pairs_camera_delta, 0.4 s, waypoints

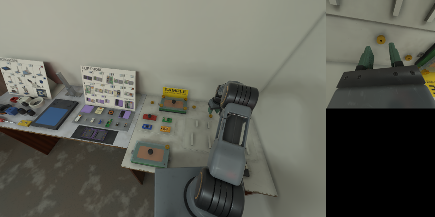R 359 18 913, -1 64 77, -99 11 -11, 40. Base. Camera 1583, 0 -64 -77

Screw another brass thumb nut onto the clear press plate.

position x=-2 y=+34 z=+39 rotation rx=-0.1 ry=+0.0 rz=-0.5 | base forward=+0 left=+0 turn_left=+0.0
